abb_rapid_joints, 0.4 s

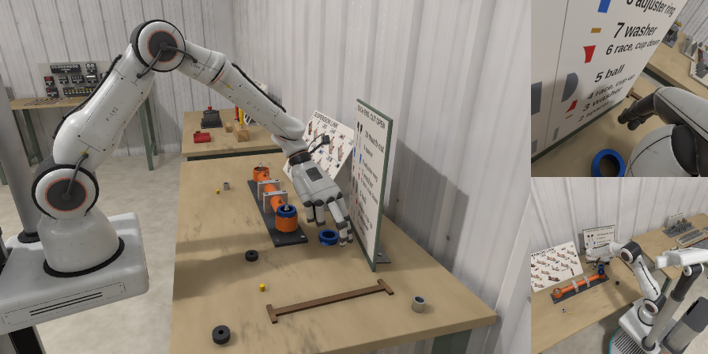R joints -6 34 97 -66 65 113, 687 -76 54, 16 -1 -99, -2 -100 0, 136, tips 21 -15 175, 33 147 177, 9 148 178, -14 57 94, -30 56 85. Torso joints 529. Base. Camera 201 -772 549, 36 85 -38, 92 -40 -3
MoveAbsJ [-6.0,34.5,96.6,-65.9,65.5,112.8], vmax, fine, tool0;
g_MoveTo 136.3;
Set_thumb [21.3,-14.6,175.4];
Set_index [33.3,146.8,177.5];
Set_middle [8.9,148.3,177.5];
Set_ring [-13.6,57.1,93.6];
Set_little [-30.0,55.7,84.8];
Set_torso [529.3];
Set_base [0.0,0.0,0.0];

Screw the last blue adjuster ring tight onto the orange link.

MoveAbsJ [-5.6,33.6,94.4,-63.8,68.8,98.5], vmax, fine, tool0;
g_MoveTo 106.3;
Set_thumb [21.3,-0.5,176.4];
Set_index [33.2,124.0,178.0];
Set_middle [8.8,126.4,177.5];
Set_ring [-13.7,57.2,93.5];
Set_little [-29.7,55.8,84.8];
Set_base [-0.2,0.1,0.0];
